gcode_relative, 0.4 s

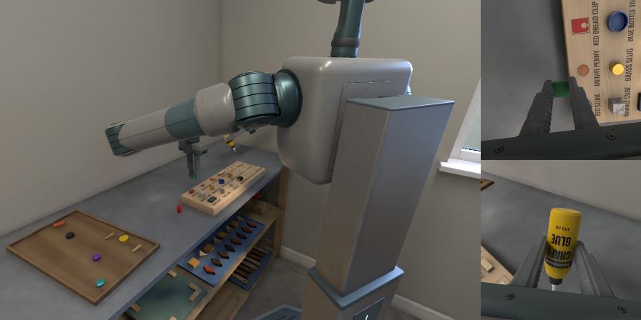R 823 -32 160, 20 85 -49, 89 -37 -27, 42. L 593 245 88, 0 0 -100, -84 -55 0, 24. Base. Camera -415 515 614, 82 -41 -40, -44 -90 2

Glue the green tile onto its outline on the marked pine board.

T1 G91 G1 X0.0 Y-0.7 Z0.0 A0.0 B0.0 C0.0 S38.2
T2 G91 G1 X34.7 Y-85.9 Z-1.2 A-0.3 B0.0 C-0.6 S19.1
